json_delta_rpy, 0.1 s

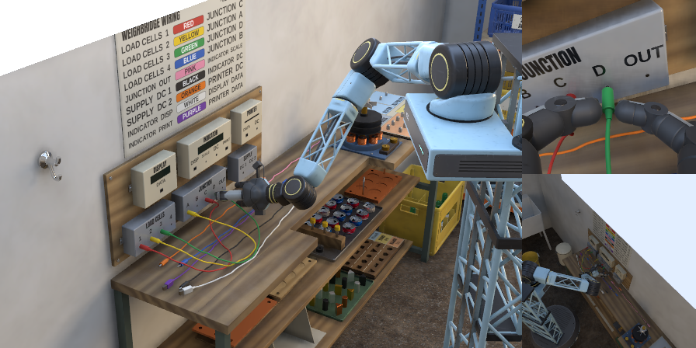R 675 -350 893, 85 -45 -29, -53 -77 -36, 11, tips 0 -19 159, 30 97 175, 0 16 161, -30 97 175. Base. Camera 536 1766 2041, 1 -89 -45, -100 -1 1

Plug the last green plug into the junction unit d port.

{"arm": {"grip": 0.09, "index": {"index_x": 0.0, "index_y": 4.4, "index_z": -4.2}, "ring": {"ring_x": 0.0, "ring_y": 0.9, "ring_z": -0.1}}}
